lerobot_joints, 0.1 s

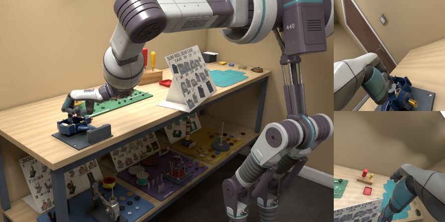R joints 120 21 -63 112 70 -114 81, 597 68 567, 0 0 -100, 100 0 0, 119, tips 21 -14 152, 30 130 154, 6 130 155. L joints 101 112 -126 119 -4 -73 127, 303 812 72, 13 45 -88, -25 -84 -47, 0, tips 29 -54 100, 26 -59 153, 8 -54 93. Torso joints 499. Base. Camera -923 989 584, 83 -42 -37, -44 -90 3
{"right_j1.pos": 119.6, "right_j2.pos": 20.9, "right_j3.pos": -62.8, "right_j4.pos": 112.1, "right_j5.pos": 70.2, "right_j6.pos": -113.7, "right_j7.pos": 80.8, "right_grip.pos": 100, "right_thumb_x.pos": 21.3, "right_thumb_y.pos": -13.6, "right_thumb_z.pos": 151.9, "right_index_x.pos": 29.9, "right_index_y.pos": 129.6, "right_index_z.pos": 153.6, "right_middle_x.pos": 5.8, "right_middle_y.pos": 130.2, "right_middle_z.pos": 154.5, "left_j1.pos": 101.0, "left_j2.pos": 111.8, "left_j3.pos": -126.4, "left_j4.pos": 118.8, "left_j5.pos": -4.2, "left_j6.pos": -72.6, "left_j7.pos": 127.2, "left_grip.pos": 0, "left_thumb_x.pos": 29.2, "left_thumb_y.pos": -54.3, "left_thumb_z.pos": 99.8, "left_index_x.pos": 25.9, "left_index_y.pos": -59.2, "left_index_z.pos": 153.4, "left_middle_x.pos": 8.1, "left_middle_y.pos": -54.4, "left_middle_z.pos": 92.9, "t1.pos": 499.1, "forward.pos": 0.0, "left.pos": 0.0, "turn_left.pos": 0.0}

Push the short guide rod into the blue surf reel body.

{"right_j1.pos": 119.7, "right_j2.pos": 20.9, "right_j3.pos": -62.7, "right_j4.pos": 112.2, "right_j5.pos": 70.3, "right_j6.pos": -113.8, "right_j7.pos": 80.9, "right_grip.pos": 100, "right_thumb_x.pos": 21.2, "right_thumb_y.pos": -13.5, "right_thumb_z.pos": 151.9, "right_index_x.pos": 30.0, "right_index_y.pos": 129.5, "right_index_z.pos": 153.6, "right_middle_x.pos": 5.7, "right_middle_y.pos": 130.2, "right_middle_z.pos": 154.5, "left_j1.pos": 98.4, "left_j2.pos": 108.9, "left_j3.pos": -127.5, "left_j4.pos": 117.9, "left_j5.pos": -7.3, "left_j6.pos": -76.9, "left_j7.pos": 132.8, "left_grip.pos": 0, "left_thumb_x.pos": 29.2, "left_thumb_y.pos": -54.5, "left_thumb_z.pos": 99.3, "left_index_x.pos": 25.8, "left_index_y.pos": -58.9, "left_index_z.pos": 153.7, "left_middle_x.pos": 8.1, "left_middle_y.pos": -54.4, "left_middle_z.pos": 92.8, "t1.pos": 498.7, "forward.pos": -0.1, "left.pos": 0.0, "turn_left.pos": 0.0}
